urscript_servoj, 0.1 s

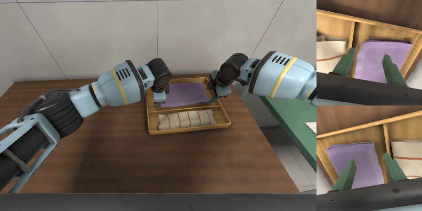R joints 105 39 -97 80 76 -64 -52, 632 -256 86, 29 3 -95, -95 -11 -30, 56. L joints 92 6 -78 70 52 -85 -22, 601 2 86, 31 2 -95, 95 10 31, 56. Torso joints 449. Base. Head 0 50. Camera 166 0 558, 64 0 -77, 0 -100 0
servoj([1.8335, 0.6799, -1.6938, 1.3886, 1.3294, -1.1202, -0.9039]) # right
rq_move(125) # right
servoj([1.6115, 0.1011, -1.3571, 1.2261, 0.9122, -1.4869, -0.3828]) # left
rq_move(126) # left
set_torso([0.449])
set_base([0.000, 0.000, 0.0000])
set_head([0.0008, 0.8730])

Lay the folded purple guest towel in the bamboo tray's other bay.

servoj([1.8758, 0.7396, -1.6866, 1.4719, 1.3759, -1.1901, -0.9017]) # right
servoj([1.6200, 0.2185, -1.3205, 1.4050, 0.9753, -1.5856, -0.3534]) # left
set_base([0.000, 0.000, 0.0001])
